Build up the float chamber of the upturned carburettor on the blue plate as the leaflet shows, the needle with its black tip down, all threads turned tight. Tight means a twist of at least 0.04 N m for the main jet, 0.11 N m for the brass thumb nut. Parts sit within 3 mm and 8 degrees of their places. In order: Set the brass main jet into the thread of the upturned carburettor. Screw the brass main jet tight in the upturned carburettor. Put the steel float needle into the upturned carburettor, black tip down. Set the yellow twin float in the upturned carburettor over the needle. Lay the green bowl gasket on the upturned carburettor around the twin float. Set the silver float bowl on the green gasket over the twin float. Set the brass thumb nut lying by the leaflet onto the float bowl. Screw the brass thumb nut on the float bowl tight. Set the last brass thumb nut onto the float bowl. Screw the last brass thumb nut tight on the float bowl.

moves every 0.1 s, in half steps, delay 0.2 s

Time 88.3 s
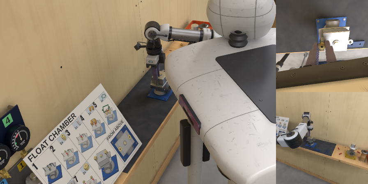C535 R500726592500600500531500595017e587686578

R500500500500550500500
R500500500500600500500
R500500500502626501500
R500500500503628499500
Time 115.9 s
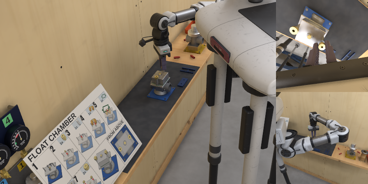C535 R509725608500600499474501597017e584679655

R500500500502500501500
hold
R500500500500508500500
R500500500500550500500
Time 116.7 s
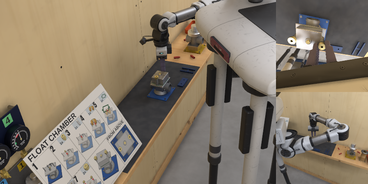C535 R509726608500600500527500596017e586672653

R499500502500624500500e500502500
R501500503502626501500e500504500
R501500503502626501500e500502500
R500500500500626500500e499504502
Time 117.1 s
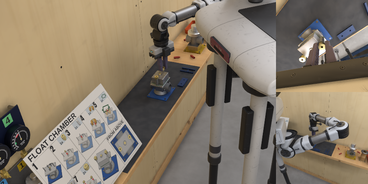C535 R509726608500600500591500541017e587671653

R500500500500626500500e503496499
R500500500500626500500e497504501
R500500500500626500500e502490496
R500502500500624500500e498500499
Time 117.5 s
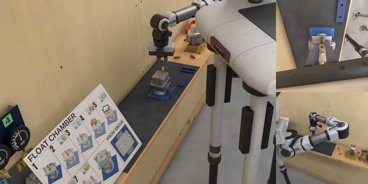C535 R509725608500600500584500445017e587671653

R500500500503624499500e498496499
R500500500500624500500e498502499
R500500500500626500500e500502500
R500500500500626500500e501498498
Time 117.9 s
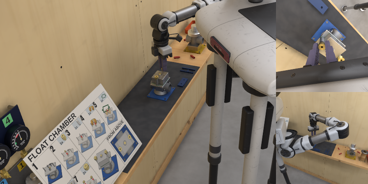C535 R509726608500600500523500403017e587670653

R500500500503626499500e499500502
R500500500503626499500e500496500
R500500500500624500500e499504502
R500500500500624500500e502502501
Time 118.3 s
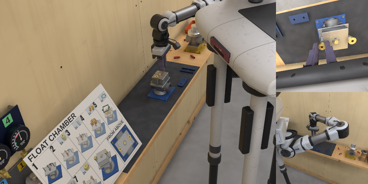C535 R509726608500600500431500428017e587670653

R502500501500626500500e498500499
R500500500501626498500e499502502
R500500500501626498500e501492498
R500500500500626500500
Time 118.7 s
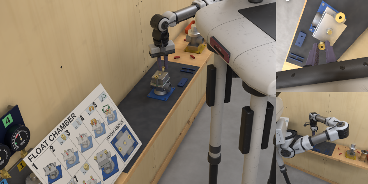C535 R509726608500600500400500496017e587671653

R500500500502618501510e513452480
R500500500502578501507
R500500500500532500500
hold
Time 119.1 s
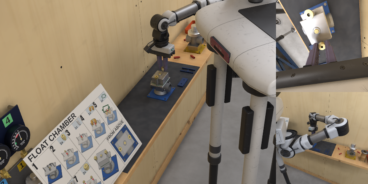C535 R509726608500600501425499566017e588664650

R500500500500490500500
R500500500500450500500
R500500500500404500500
R500500500498378499500e484562526
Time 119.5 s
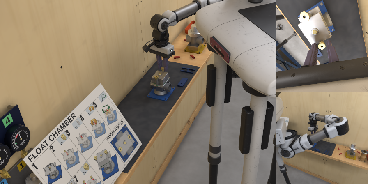C535 R509726608500600500419500558024e588665650

R500500500498372499500
R500502500500372500500
R500500500500372500500
R500500500500372500500e492524507
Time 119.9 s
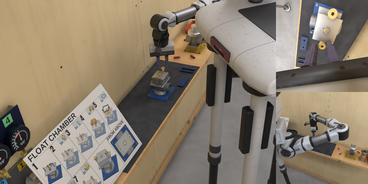C535 R509726608500600500403500475024e585677655

R500500500500370500500e494516503
R500500500500372500500e502500501
R500500500498372499500e496510503
R500500500498372499500e503494499
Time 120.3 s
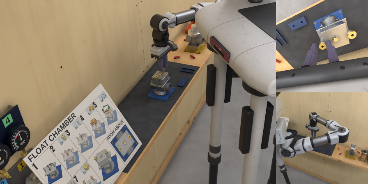C535 R509726608500600500460500408024e583681656

R500500500500372500500e504496500
R500500500500372500500e503494499
R500500500498372499500e499506502
R500500500498372499500e502500501
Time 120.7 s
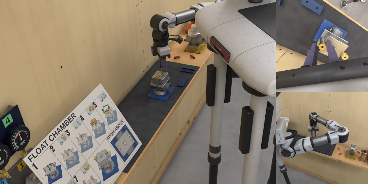C535 R509726608500600501546500411024e583680656

R500500500497372501500e504504502
R500500500499372502500e503498499
R500500500500372500500e503496499
R500500500500372500500e498498499
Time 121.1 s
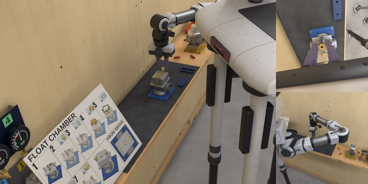C535 R509726608500600500598500481024e584681656

R500500500498370499500e500500500
R500500500498370499500e499504502
R500500500500372500500e500500500
R500500500500372500500e499504502
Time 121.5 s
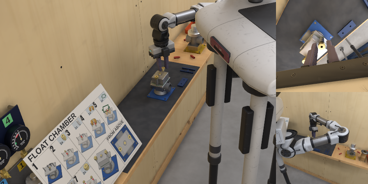C535 R509726608500600500576500566024e584681656

R500500500500372500500e500500500
R500500500500372500500e497504501
R500500500500380500476
R500500500498422499500
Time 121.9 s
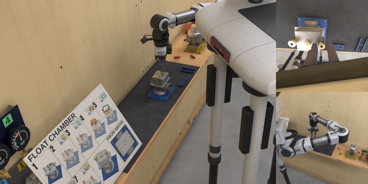C535 R509726608500600500496500600024e583681656

R500502500498468499500
R500500500500494500500
hold
hold
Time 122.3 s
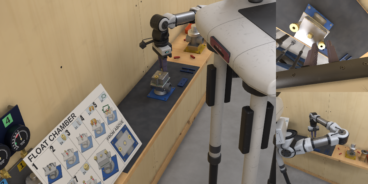C535 R509726608500600500462500592017e582685657

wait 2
R500500500502550501500
R500500500502600501500
R500500500502626501500e519440485
R500498500500628500500
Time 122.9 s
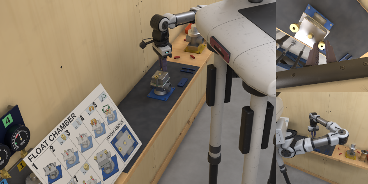C535 R509726608500600500483500598017e584681656

R500498500500628500500
R500498500500628500500e508470489
R500498500503628499500e506480494
R500498500501628498500e498498499
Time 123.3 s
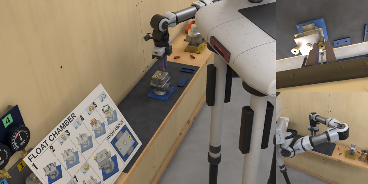C535 R509726607500600500566501575017e587671653

R500498500501628498500e497498501
R500498500500628500500e498498499
R500498500502626501500e496502500
R500498500503626499500e499494497
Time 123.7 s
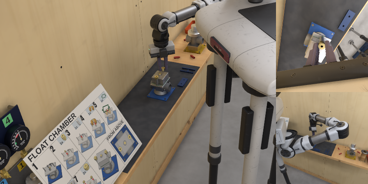C535 R509726607500600500600500496017e586670653

R500498500500628500500e498500499
R500498500500628500500e501496498
R500498500500628500500e498500499
R500498500500628500500e496500498
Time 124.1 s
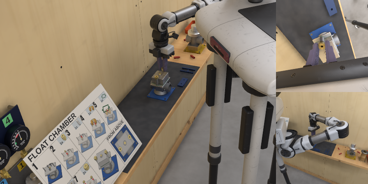C535 R508726607500600500559500419017e586670653

R500498500500628500500e499496497
R500498500501628498500e497502501
R500498500501628498500e498496499
R500498500502628501500e496502500
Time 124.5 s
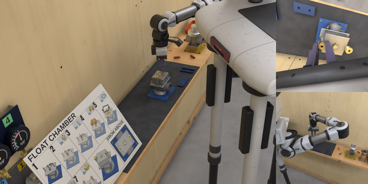C535 R508726608500600500474500403017e586670653

R498498499502628501500e500498500
R500498500500628500500e496500498
R500498500500628500500e498500499
R500498500500628500500e502492496
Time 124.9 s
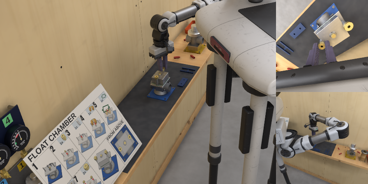C535 R508726608500600500408500460017e587670653

R500498500500626500500
R500498500500618500510e505480491
R498498499500578500507e497502501
R497498501500534500500
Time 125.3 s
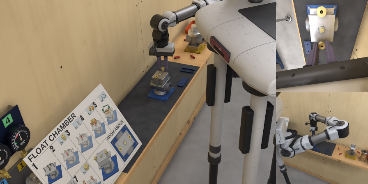C535 R509726608500600500411500546017e588667651

hold
R500500500500492500500
R503500499500448500500
R501500498500402500500e486550518
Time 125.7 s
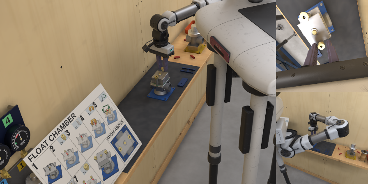C535 R508726608500600500425500566024e587668652

R501500498500378500500
R500500500500372500500
R502500501500372500500
R500502500500372500500e491520504
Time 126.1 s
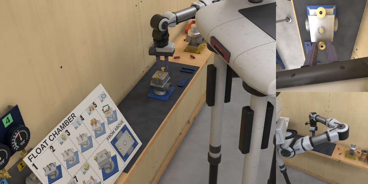C535 R509726608499600500400499494024e585678655

R500502500501372498500e496500500
R500500500500372500500e501494498
R501498498498372499500e498498499
R500500500498372499500e499504502
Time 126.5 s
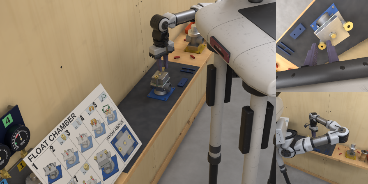C535 R509726608500600500434500425024e583681656

R500500500500372500500e497504501
R498500499499372502500e500502500
R500500500499372502500e502492496
R500500500500372500500e500500500
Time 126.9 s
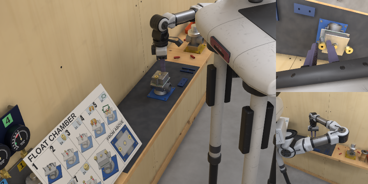C535 R509726608500600500517500401024e583681656

R500500500500372500500e501494498
R500500500498370499500e497506501
R500500500498372499500e500500500
R500500500498372499500e496510503
